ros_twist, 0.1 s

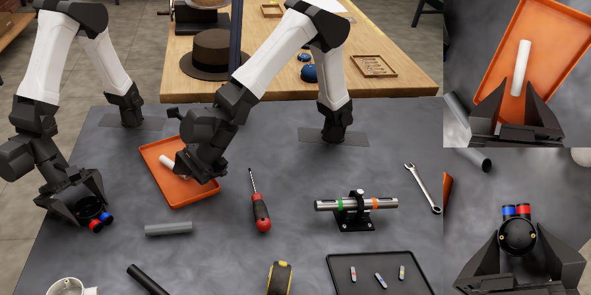R 428 -275 17, 23 43 -87, 88 -47 1, 75. L 272 -100 27, 5 -43 -90, -77 55 -31, 40. Camera 908 77 636, -76 -9 -64, -12 99 0

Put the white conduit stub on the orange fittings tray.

right_twist: {linear: {x: -0.002, y: -0.003, z: 0.056}, angular: {x: -0.02, y: 0.03, z: 0.00}}
right_gripper: {position: 0.075}
left_twist: {linear: {x: -0.005, y: 0.006, z: 0.041}, angular: {x: 0.02, y: 0.03, z: 0.00}}
left_gripper: {position: 0.040}
